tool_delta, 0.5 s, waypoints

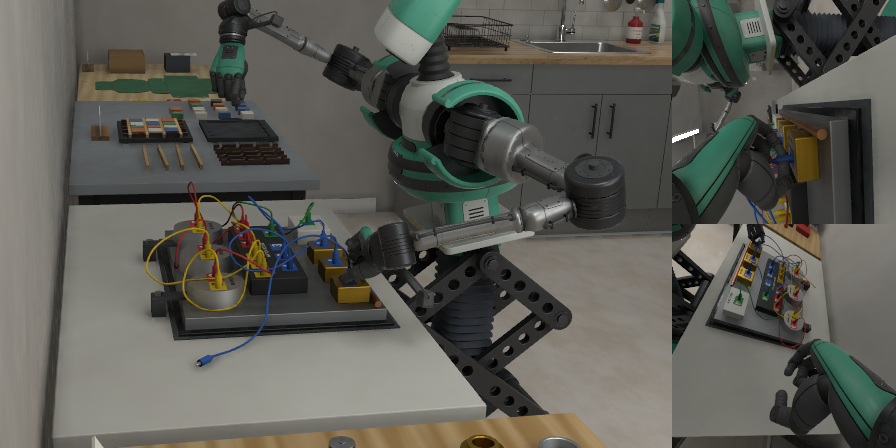R -205 417 2307, 9 98 18, -12 19 -97, 11, tips 17 28 106, 17 66 108, 7 43 74, -10 40 66, -22 39 59. L 39 608 1700, -67 61 42, -44 14 -89, 0, tips 16 -36 106, 18 -57 109, 7 -45 63, -10 -42 57, -22 -41 52. Base. Camera 680, 1 29 96, 100 -4 0

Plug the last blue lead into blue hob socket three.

R500500500500500500499t500500500i500501500m500500499r500500500l500500500 L507501504502502499500t506473480i506525479m500500500r500499499l500500500 B500500500
